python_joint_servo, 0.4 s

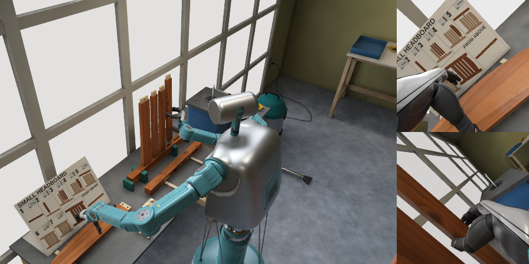R joints 42 19 -41 106 -50 -87 155, 634 -242 350, 100 -1 -1, -1 -100 0, 39, tips 14 20 124, 20 74 126, 4 74 125. L joints 54 64 -60 69 75 -35 3, 569 504 88, 0 0 -100, -100 1 0, 96, tips 15 21 118, 21 -114 119, 4 -115 121. Torso joints 242. Base. Camera -385 1175 1474, 40 -70 -59, -84 -53 6
right.servo_j([0.729, 0.337, -0.715, 1.848, -0.880, -1.521, 2.704])
right.gripper.move(0.039)
right.move_thumb(0.014, 0.020, 0.124)
right.move_index(0.020, 0.074, 0.126)
right.move_middle(0.004, 0.074, 0.125)
left.servo_j([0.942, 1.118, -1.043, 1.208, 1.305, -0.604, 0.047])
left.gripper.move(0.096)
left.move_thumb(0.015, 0.021, 0.118)
left.move_index(0.021, -0.114, 0.119)
left.move_middle(0.004, -0.115, 0.121)
torso.move(0.242)
base.move(0.000, 0.000, 0.000)

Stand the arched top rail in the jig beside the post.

right.servo_j([0.715, 0.339, -0.718, 1.841, -0.888, -1.512, 2.719])
right.gripper.move(0.024)
right.move_thumb(0.018, 0.057, 0.111)
right.move_index(0.020, 0.048, 0.118)
right.move_middle(0.005, 0.061, 0.121)
left.servo_j([0.942, 1.118, -1.043, 1.208, 1.306, -0.604, 0.046])
left.move_index(0.021, -0.114, 0.120)
